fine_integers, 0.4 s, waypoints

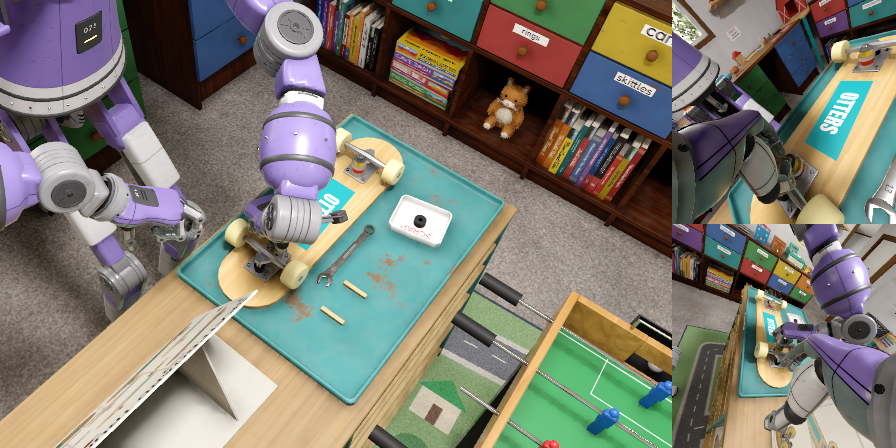R 333 -148 176, 0 -1 -100, 50 87 -1, 74, tips 14 2 124, 24 91 126, 7 92 125, -10 40 66. L 420 19 65, 0 0 -100, 90 -44 0, 3, tips 19 -33 106, 19 -58 108, 7 -45 63, -10 -43 56. Base. Camera 827 -477 967, -30 53 -79, 80 59 9
33346,-14772,17597,-8067,-30361,88,7419,1447,207,12448,2385,9091,12554,679,9162,12520,-1027,4010,6555,41994,1853,6531,26659,16590,-106,279,1886,-3337,10627,1901,-5757,10820,662,-4475,6286,-985,-4258,5592,0,0,0

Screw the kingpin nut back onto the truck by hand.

33358,-14784,17607,-8067,-30358,90,7489,1453,207,12448,2382,9109,12552,674,9169,12515,-1026,4025,6523,42303,1712,6486,18561,25337,-57,837,1783,-3093,10629,1795,-6320,10810,662,-4375,6686,-984,-4158,5992,-18,-20,0
